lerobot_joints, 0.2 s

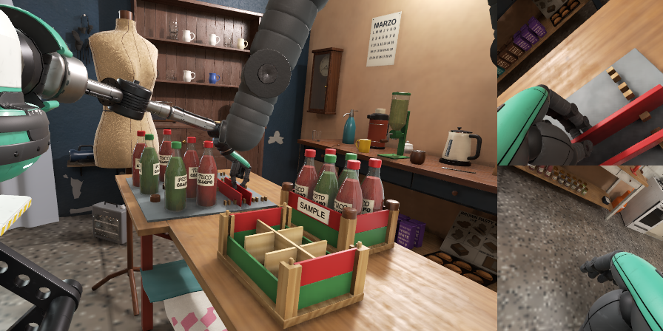R joints 69 118 -40 130 -87 74 -138, 355 -423 359, 0 1 -100, 94 -35 -1, 96, tips 15 -12 123, 21 106 124, 4 106 125, -13 107 122, -28 104 102. L joints 80 52 -94 32 108 -44 -17, 596 574 44, -12 -3 -99, -98 -16 12, 2, tips 15 -38 124, 24 -54 126, 6 -55 125, -10 -40 65, -21 -39 58. Torso joints 263. Base. Camera 262 -520 368, 31 93 -21, 95 -31 6
{"right_j1.pos": 69.2, "right_j2.pos": 117.6, "right_j3.pos": -39.5, "right_j4.pos": 129.9, "right_j5.pos": -87.2, "right_j6.pos": 73.5, "right_j7.pos": -137.8, "right_grip.pos": 100, "right_thumb_x.pos": 15.0, "right_thumb_y.pos": -12.0, "right_thumb_z.pos": 123.1, "right_index_x.pos": 21.1, "right_index_y.pos": 105.7, "right_index_z.pos": 124.2, "right_middle_x.pos": 4.0, "right_middle_y.pos": 106.2, "right_middle_z.pos": 125.3, "right_ring_x.pos": -12.5, "right_ring_y.pos": 106.7, "right_ring_z.pos": 121.6, "right_little_x.pos": -28.2, "right_little_y.pos": 104.4, "right_little_z.pos": 102.2, "left_j1.pos": 79.6, "left_j2.pos": 52.2, "left_j3.pos": -93.8, "left_j4.pos": 31.7, "left_j5.pos": 108.4, "left_j6.pos": -43.8, "left_j7.pos": -17.3, "left_grip.pos": 2, "left_thumb_x.pos": 15.0, "left_thumb_y.pos": -37.6, "left_thumb_z.pos": 124.4, "left_index_x.pos": 24.3, "left_index_y.pos": -54.4, "left_index_z.pos": 126.0, "left_middle_x.pos": 6.2, "left_middle_y.pos": -55.0, "left_middle_z.pos": 125.1, "left_ring_x.pos": -10.0, "left_ring_y.pos": -40.1, "left_ring_z.pos": 64.7, "left_little_x.pos": -21.3, "left_little_y.pos": -39.3, "left_little_z.pos": 58.4, "t1.pos": 263.3, "forward.pos": 0.0, "left.pos": 0.0, "turn_left.pos": 0.0}

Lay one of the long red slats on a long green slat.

{"right_j1.pos": 69.2, "right_j2.pos": 117.7, "right_j3.pos": -39.6, "right_j4.pos": 129.9, "right_j5.pos": -87.2, "right_j6.pos": 73.5, "right_j7.pos": -137.8, "right_grip.pos": 100, "right_thumb_x.pos": 14.9, "right_thumb_y.pos": -11.9, "right_thumb_z.pos": 123.1, "right_index_x.pos": 21.1, "right_index_y.pos": 105.6, "right_index_z.pos": 124.3, "right_middle_x.pos": 3.9, "right_middle_y.pos": 106.2, "right_middle_z.pos": 125.3, "right_ring_x.pos": -12.6, "right_ring_y.pos": 106.7, "right_ring_z.pos": 121.6, "right_little_x.pos": -28.2, "right_little_y.pos": 104.3, "right_little_z.pos": 102.2, "left_j1.pos": 80.0, "left_j2.pos": 52.7, "left_j3.pos": -94.0, "left_j4.pos": 32.5, "left_j5.pos": 108.0, "left_j6.pos": -44.0, "left_j7.pos": -16.7, "left_grip.pos": 1, "left_thumb_x.pos": 15.9, "left_thumb_y.pos": -51.0, "left_thumb_z.pos": 119.8, "left_index_x.pos": 23.0, "left_index_y.pos": -48.7, "left_index_z.pos": 123.5, "left_middle_x.pos": 5.6, "left_middle_y.pos": -50.5, "left_middle_z.pos": 122.6, "left_ring_x.pos": -10.0, "left_ring_y.pos": -40.1, "left_ring_z.pos": 61.9, "left_little_x.pos": -20.5, "left_little_y.pos": -39.3, "left_little_z.pos": 56.0, "t1.pos": 263.3, "forward.pos": 0.0, "left.pos": -0.1, "turn_left.pos": 0.0}
